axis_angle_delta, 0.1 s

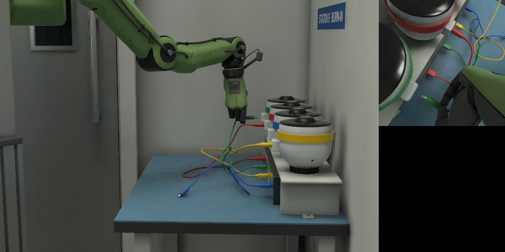R 634 -239 139, 51 28 -81, -63 -52 -58, 0, tips 17 40 106, 19 55 108, 6 45 63, -10 43 55. Base. Camera -789 -1380 406, 71 68 -16, 69 -72 -1

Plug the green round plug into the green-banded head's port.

position: 0.0 0.0 0.0; rotation: -0.97 -0.20 0.14 0.1; thumb: 0.1 0.6 -0.3; index: 0.1 -0.7 -0.3; middle: 0.0 0.0 0.0; ring: 0.0 0.0 0.0
base: 0.0 0.0 0.0
